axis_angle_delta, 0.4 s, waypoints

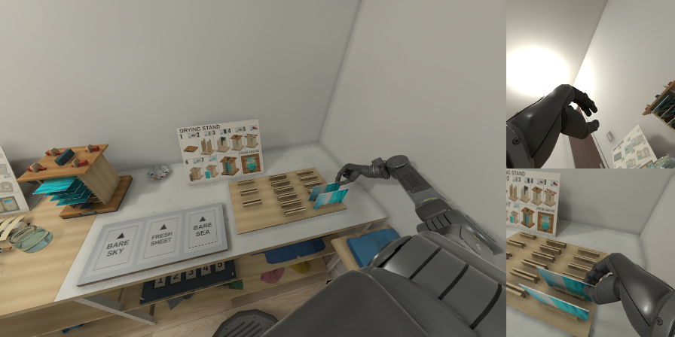R 344 -646 108, 14 52 -84, 97 -25 1, 0, tips 15 39 124, 23 52 125, 6 52 126, -10 40 63, -21 39 57. L 436 531 205, 98 18 0, -3 15 -99, 13, tips 15 -33 124, 24 -61 126, 6 -61 125, -10 -40 66, -22 -39 60. Base. Head -29 42. Camera 63 -42 673, 65 -36 -67, -48 -88 0

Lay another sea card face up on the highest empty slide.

right position: 0.1 0.0 2.5; thumb: 0.1 1.3 -0.4; index: -0.1 -0.5 -0.2; middle: -0.1 -0.9 -0.4; ring: 0.0 0.1 -0.5; little: 0.0 0.0 -0.3
left position: 0.0 0.0 0.0; rotation: -0.77 0.63 -0.01 0.1; gripper: 1.3; thumb: 0.0 0.0 0.0; index: 0.0 -0.1 0.0; middle: 0.0 0.0 0.0; ring: 0.0 0.0 0.0; little: 0.0 0.0 0.0
base: 0.0 0.0 0.0
